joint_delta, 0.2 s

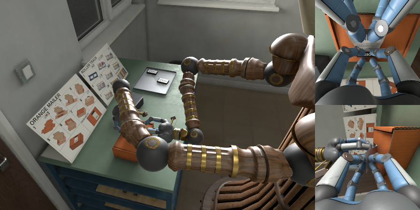R joints 23 79 -122 123 -12 -108 -22, 693 -24 935, 99 -7 -14, -5 71 -70, 14, tips 0 -16 177, 17 1 179, 2 18 180, -15 0 178. L joints 14 89 -94 73 90 -86 10, 775 -28 908, 0 0 -100, -65 76 0, 25, tips 0 23 178, 22 0 177, 0 -22 177, -23 0 177. Torso joints 258. Base. Camera 410 681 1783, 20 -72 -67, -97 -25 -2

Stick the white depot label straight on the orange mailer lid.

R498499501515498483496517t500491501i508498500m498508498r492500500 L500498499500500501499493t500496498i496500498m500504498r505500499 B500500500
